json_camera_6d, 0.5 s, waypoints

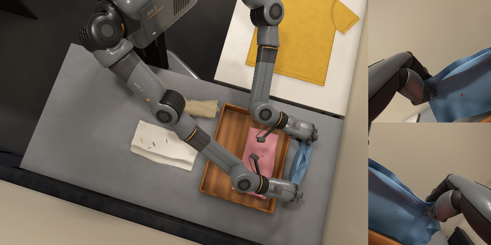R 396 244 989, 63 29 72, 72 12 -68, 0, tips 16 38 124, 24 52 126, 6 54 125, -13 48 121. L 462 72 1019, 61 42 67, -71 -10 70, 1, tips 16 -30 123, 24 -48 124, 6 -49 125, -13 -48 121. Base. Camera 1165, 0 -20 -98
{"right": {"position": [0.396, 0.244, 0.989], "rotation": [0.283, -0.950, 0.136, 0.721, 0.117, -0.684], "gripper": 0.000, "thumb": [0.016, 0.038, 0.124], "index": [0.024, 0.052, 0.126], "middle": [0.006, 0.054, 0.125], "ring": [-0.013, 0.048, 0.121]}, "left": {"position": [0.462, 0.072, 1.019], "rotation": [-0.360, 0.901, -0.243, -0.710, -0.096, 0.697], "gripper": 0.001, "thumb": [0.016, -0.030, 0.123], "index": [0.024, -0.048, 0.124], "middle": [0.006, -0.049, 0.125], "ring": [-0.013, -0.048, 0.121]}, "base": [0.000, 0.000, 0.000]}

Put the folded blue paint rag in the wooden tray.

{"right": {"position": [0.302, 0.235, 1.045], "rotation": [0.299, -0.945, 0.129, 0.817, 0.184, -0.547], "gripper": 0.000, "thumb": [0.021, 0.067, 0.111], "index": [0.023, 0.033, 0.117], "middle": [0.006, 0.045, 0.121], "ring": [-0.013, 0.048, 0.121]}, "left": {"position": [0.366, 0.060, 1.075], "rotation": [-0.357, 0.901, -0.245, -0.815, -0.172, 0.553], "gripper": 0.000, "thumb": [0.019, -0.053, 0.114], "index": [0.023, -0.033, 0.117], "middle": [0.006, -0.040, 0.120], "ring": [-0.013, -0.047, 0.121]}, "base": [0.000, 0.000, 0.000]}
